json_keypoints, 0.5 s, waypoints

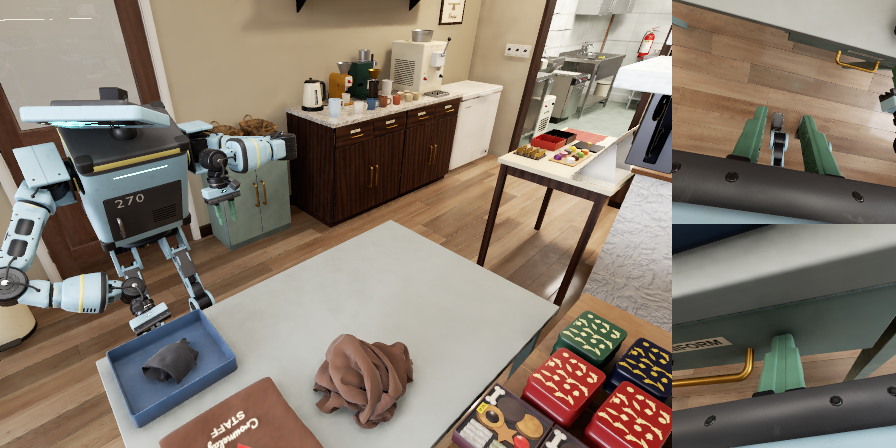R 501 -139 722, 80 11 -59, 9 -99 -6, 0. L 388 173 1010, 17 0 -99, -1 -100 0, 35. Base. Camera 1454 -271 1649, -64 57 -51, 66 75 0
{"right": {"points": [404.7, -152.0, 793.4, 499.7, -129.1, 723.1, 501.5, -149.0, 721.8]}, "left": {"points": [368.0, 173.2, 1128.0, 388.1, 145.8, 1009.7, 388.7, 200.4, 1009.8]}, "base": [0.0, 0.0, 0.000]}

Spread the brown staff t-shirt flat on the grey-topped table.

{"right": {"points": [363.5, -155.2, 811.4, 456.2, -132.6, 737.9, 457.9, -152.4, 736.6]}, "left": {"points": [377.9, 170.0, 1130.8, 396.8, 141.6, 1012.3, 397.4, 198.3, 1012.4]}, "base": [0.4, 0.1, 0.000]}
